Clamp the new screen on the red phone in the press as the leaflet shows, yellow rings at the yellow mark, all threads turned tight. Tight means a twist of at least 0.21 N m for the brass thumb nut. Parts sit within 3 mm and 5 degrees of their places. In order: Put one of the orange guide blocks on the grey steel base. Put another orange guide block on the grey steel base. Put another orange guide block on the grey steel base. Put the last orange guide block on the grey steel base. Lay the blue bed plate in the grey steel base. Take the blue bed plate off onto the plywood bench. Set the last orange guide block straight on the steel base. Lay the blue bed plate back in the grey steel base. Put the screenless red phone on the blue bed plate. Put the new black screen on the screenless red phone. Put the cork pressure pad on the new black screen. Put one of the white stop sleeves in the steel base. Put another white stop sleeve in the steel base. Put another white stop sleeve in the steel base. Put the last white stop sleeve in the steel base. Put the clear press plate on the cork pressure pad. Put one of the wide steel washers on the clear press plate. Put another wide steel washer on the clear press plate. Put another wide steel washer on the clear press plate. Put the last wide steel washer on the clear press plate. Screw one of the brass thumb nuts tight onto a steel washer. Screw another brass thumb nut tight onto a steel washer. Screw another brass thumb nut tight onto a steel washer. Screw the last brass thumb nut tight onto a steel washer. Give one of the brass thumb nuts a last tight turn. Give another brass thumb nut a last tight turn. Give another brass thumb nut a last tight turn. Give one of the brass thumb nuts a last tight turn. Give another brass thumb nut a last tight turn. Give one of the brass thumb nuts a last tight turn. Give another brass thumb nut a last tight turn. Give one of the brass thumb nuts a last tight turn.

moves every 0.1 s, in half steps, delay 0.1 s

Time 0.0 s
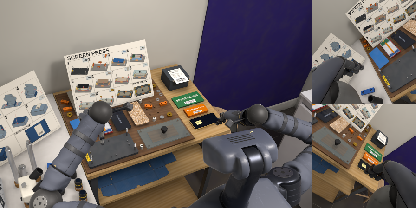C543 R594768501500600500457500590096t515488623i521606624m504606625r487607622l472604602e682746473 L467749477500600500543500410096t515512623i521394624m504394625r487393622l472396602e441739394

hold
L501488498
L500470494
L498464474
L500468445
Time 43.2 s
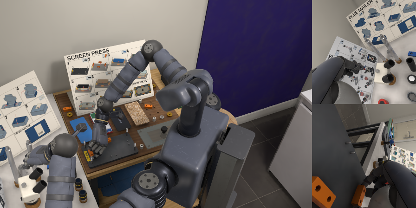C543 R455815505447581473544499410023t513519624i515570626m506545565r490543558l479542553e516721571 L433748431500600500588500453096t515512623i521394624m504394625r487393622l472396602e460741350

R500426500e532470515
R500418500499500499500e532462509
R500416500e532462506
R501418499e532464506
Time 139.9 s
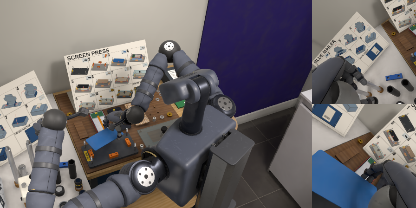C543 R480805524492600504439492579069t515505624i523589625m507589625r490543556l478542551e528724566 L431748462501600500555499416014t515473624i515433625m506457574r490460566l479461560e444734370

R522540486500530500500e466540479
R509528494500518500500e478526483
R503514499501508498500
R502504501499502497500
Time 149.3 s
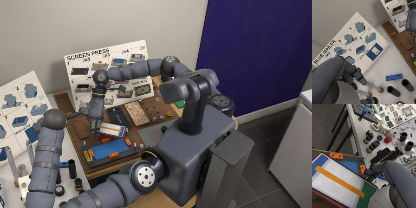C543 R461803527501600494495494400068t515506625i524588626m506589625r490542556l478542551e534746573 L431748462500600500555499416014t515473624i515433625m506457574r490460566l479461560e444734370

R515510413498440496500e435510447
R512524428498446496500e440516446
R509536451498454496500e456526451
R506534473499466497500e466520461
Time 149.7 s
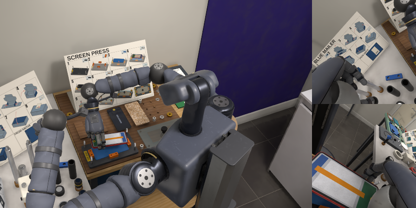C543 R464807511506600494535493407068t515506625i524588626m506589625r490542556l478542551e522749562 L431747462501600500555499416014t515473624i515433625m506457574r490460566l479461560e444734370

R503528488499478497500e482516473
R502516497e492510487
Re499504497
R499498502500500500500
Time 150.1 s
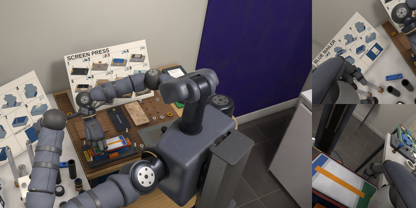C543 R464811510508600495544492411068t515506625i524588626m506589625r490542556l478542551e519752558 L431748462501600500555499416014t515473624i515433625m506457574r490460566l479461560e444734369

hold
R500498500
R501500498
R502506501502502501500
R502514504502502504500
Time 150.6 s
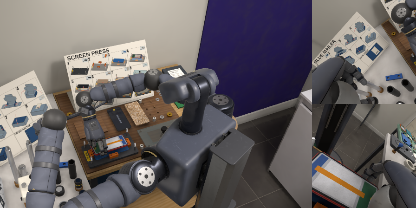C543 R464812510507600495544492411068t515506625i524588626m506589625r490542556l478542551e519752558 L431748462501600500555499416014t515473624i515433625m506457574r490460566l479461560e444734369

R502516504
R502514501
R500508500
R502504501
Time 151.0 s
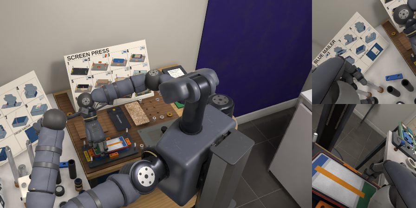C543 R465815510506600495543493410068t515506625i524588626m506589625r490542556l478542551e520753559 L431748462501600500555499416014t515473624i515433625m506457574r490460566l479461560e444734369

R502502504
R503502507
R504504505502500501500
R502508501503500502500
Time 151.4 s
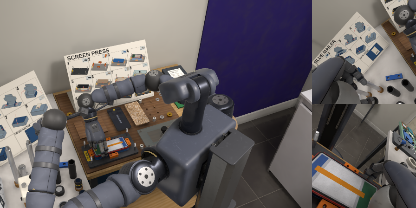C543 R465816511505600496543494410068t515506625i524588626m506589625r490542556l478542551e520754559 L431748462500600500555499416014t515473624i515433625m506457574r490460566l479461560e444734369

R499512497509500501500
R499514494512500501500
R499508497508500498500
Re495492497
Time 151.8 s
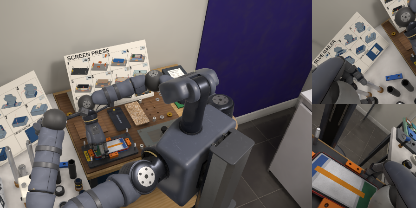C543 R465818511505600501544499410068t515506625i524588626m506588625r490542556l478542551e519753558 L431748462501600500555499416014t515473624i515433625m506457574r490460566l479461560e444734369

hold
hold
Rt502529496i499485499m500486498r500501499
Rt501510500i500495500m500495500r500501500
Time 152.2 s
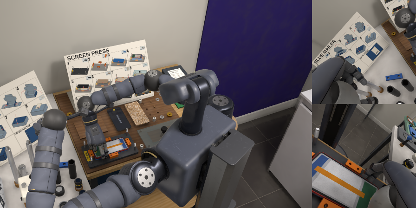C543 R465818511505600502544499410068t515506625i524588626m506589625r490542556l478542551e519753558 L431748462500600500555499416014t515473624i515433625m506457574r490460566l479461560e444735370

Rt500499500i500501500m500501500r500499500
Rt500498500i500502500m500502500r500499500
Rt500498500i500504500m500504500
Rt500497500i500504500m500505500
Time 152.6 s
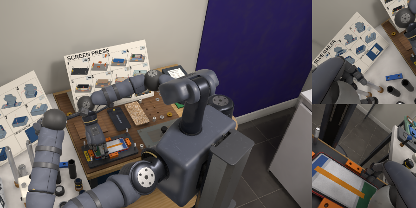C543 R465818511505600502543499410073t515502624i524591625m506590625r490542556l478542551e519753558 L431748462500600500555499416014t515473624i515433625m506457574r490460566l479461560e444735370

Rt500496500i500504500m500506501r500499502l500500503
Rt500497500i500501500r500499506l500499503
Rt500499500m500504501r500499505l501498506
R501502498m500504501l500498504
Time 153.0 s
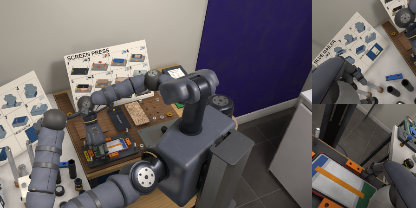C543 R465818511505600502543499410080t515499624i524594625m506594625r490540561l478540555e519753558 L431748462500600500555499416014t515473624i515433625m506457574r490460566l479461560e444735370

Rt500501500r500500502l500500503
R501500498r500500502l500500502
R500498500m501503500
R501486503502504501500r500500502
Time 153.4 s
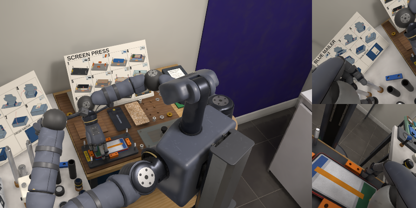C543 R465818511505600502543499410081t515499624i524593625m506597626r490540563l478540558e519753558 L431748462501600500555499416014t515473624i515433625m506457574r490460566l479461560e444735370

R502474511499512502500m501500500r500500502l500500501
R507472536498528503500m500497500r500500502
R511480563498544503500m499496500e558482561
R515486585499558504500
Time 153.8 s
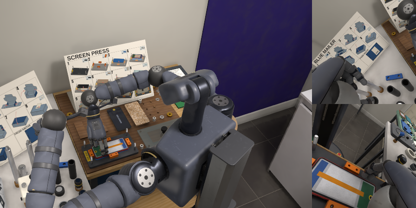C543 R466813518504600501525500403080t515500624i524593625m507596626r490540565l478540559e526749567 L431748462501600500555499416014t515473624i515433625m506457574r490460566l479461560e444734370

R518492596499566504500
R520496600499568504500
R520496600499568504500e596486555
R518496599501570506500e597480546
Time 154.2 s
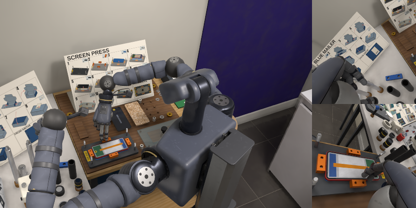C543 R470812539501600499475499403079t515500624i524593625m506594626r490540566l478540559e547747581 L431748462501600500555499416014t515473624i515433625m506457574r490460566l479461560e444734370

R518496599501570506500e589482536
R518498599501568506500e585480528
R518498596502568504500
R516498588502562504500
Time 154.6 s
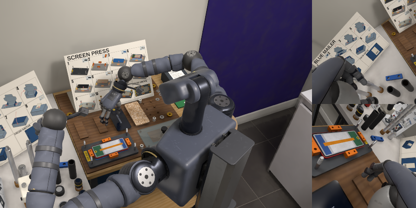C543 R473811561497600501430499429079t515500624i524593625m506594626r490540566l478540559e565743587 L431748462500600500555499416014t515473624i515433625m506457574r490460566l479461560e444734370

R512496575502552504500
R510498557503540502500
R507498541504528501500
R504500519502514501500
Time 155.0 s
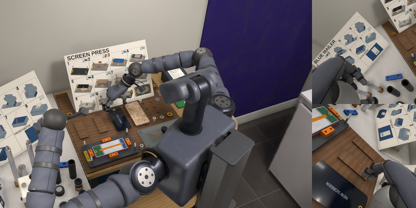C543 R476811574496600504411498454079t515500624i524593625m506594626r490540566l478540559e573740588 L431748462501600500555499416014t515473624i515433625m506457574r490460566l479461560e444734370

hold
hold
R500498500501500498500
hold
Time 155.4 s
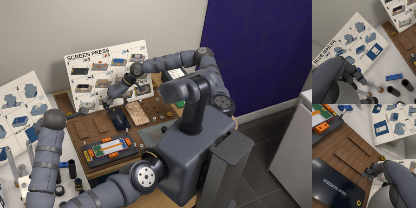C543 R476811575496600504410498456079t515500624i524593625m506594626r490540566l478540559e574739588 L431748462500600500555499416014t515473624i515433625m506457574r490460566l479461560e444734370

R500500500500500500500
R500506500
R498532499e491506499
R498556499
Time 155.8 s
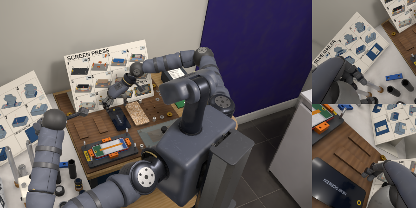C543 R476813575496600504410498456079t515500624i524593625m506594626r490540566l478540559e573740588 L431748462500600500555499416014t515473624i515433625m506457574r490460566l479461560e444735370

R498552499
R500532500
R500516500
R501510498
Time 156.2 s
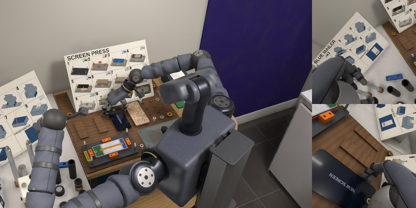C543 R475821574496600504410498456079t515500624i524593625m506594626r490540566l478540559e571744588 L431748462500600500555499416014t515473624i515433625m506457574r490460566l479461560e444735370

hold
R500502500
Rt501501500
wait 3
R500500500
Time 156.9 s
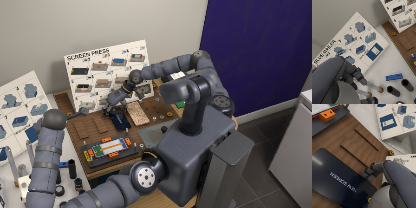C543 R475822574496600504410499456079t515499624i524593625m506594626r490540566l478540559e571744588 L431748462501600500555499416014t515473624i515433625m506457574r490460566l479461560e444735370

hold
Rt501501501
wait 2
R500500500t501504500i500496500m500496500
Rt500503500
Ri500495500m500495500
Rt500503500i500495500m500495500
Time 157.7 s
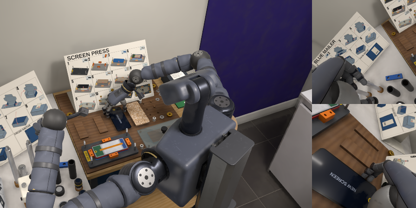C543 R475822574496600504410499456074t515501625i524590625m506591626r490540566l478540559e571744588 L431748462500600500555499416014t515473624i515433625m506457574r490460566l479461560e444735370

Ri500495500m500495500
Rt500499500i500501500m500495500
Rt500503500i500499500m500499499
Rt500509500i500497500m500498499r500500499l501500499
Rt501515500i500493500m500496499r500500497l501500497
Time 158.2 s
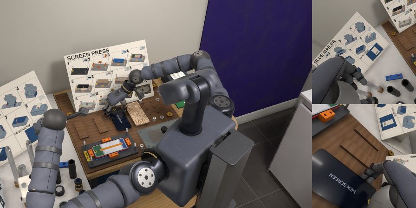C543 R475822574496600504410498456072t515500624i524588625m506587625r490540566l478540559e571744588 L431748462500600500555499416014t515473624i515433625m506457574r490460566l479461560e444735370

Rt501515500m500494499
Rt501515500i499491500m500492499r500500497
R500496500r500500497l500500498
R500488500l500500498
